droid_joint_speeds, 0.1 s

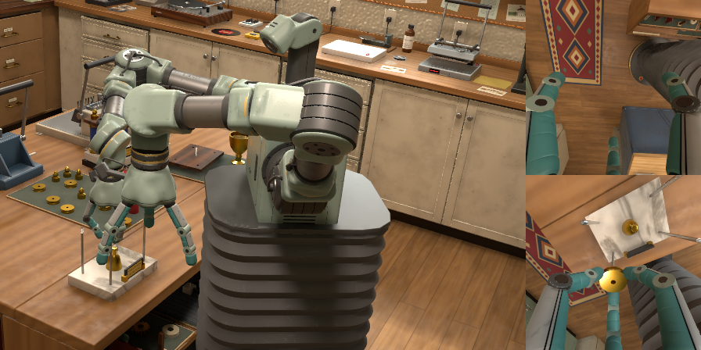R joints 100 26 -112 115 -114 83 63, 422 -88 176, 0 0 -100, -100 -1 0, 32, tips 0 -24 146, 21 12 145, -21 12 146. L joints -2 130 12 122 -78 91 -85, 327 365 415, 0 0 -100, 0 -100 0, 142, tips 0 82 147, 71 -41 147, -71 -41 147. Torso joints 415. Base. Camera 314 1382 1019, -15 -90 -41, -99 12 9

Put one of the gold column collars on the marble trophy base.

[-0.02, -0.01, 0.00, 0.00, -0.02, -0.01, 0.02, 0.88, 0.000, 0.000, 0.000, 0.000, 0.000, 0.000, 0.000, 0.000, 0.000, 0.00, 0.00, 0.00, 0.00, 0.00, 0.00, 0.00, 0.00, 0.000, 0.000, 0.000, 0.000, 0.000, 0.000, 0.000, 0.000, 0.000, 0.000, 0.000, 0.000, 0.00]
